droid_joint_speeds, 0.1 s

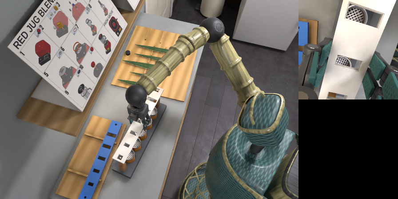R joints 128 14 84 103 -53 -87 -16, 540 159 1044, -2 -2 -100, -98 -19 3, 57. Torso joints 434. Base. Camera 145 605 2223, 31 -41 -86, -80 -60 0

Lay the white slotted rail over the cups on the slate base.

[-0.04, 0.00, -0.04, 0.06, -0.03, 0.08, -0.02, 0.56, 0.001, 0.000, 0.000, 0.00]
